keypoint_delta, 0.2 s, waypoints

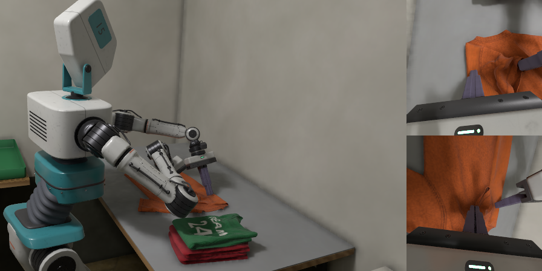R -27 691 1574, 43 82 37, 72 -56 40, 2. L 81 705 1651, 35 87 -34, -83 12 -54, 0. Base. Camera 725, 2 27 96, 100 -8 0

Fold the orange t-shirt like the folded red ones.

R494502498505495502499500498 L500502500
